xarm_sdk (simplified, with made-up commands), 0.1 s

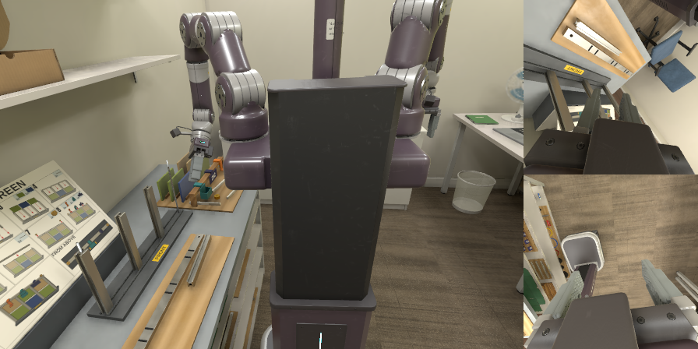R 297 -356 333, 0 0 -100, 0 -100 0, 94. L 161 380 251, -69 8 -72, -66 -48 58, 32. Base. Camera -644 83 683, 88 8 -47, 6 -100 -5
right.set_servo_cartesian([296.8, -355.6, 332.7, -180.0, 0.1, 0.0])
right.set_gripper_position(850)
left.set_servo_cartesian([161.0, 379.8, 251.3, 141.2, 22.5, -70.8])
left.set_gripper_position(291)
base.move(0.0, 0.0, 0.0)

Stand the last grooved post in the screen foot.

left.set_servo_cartesian([149.1, 359.9, 234.8, 136.2, 6.1, -89.2])
base.move(-0.1, 0.1, 0.0)
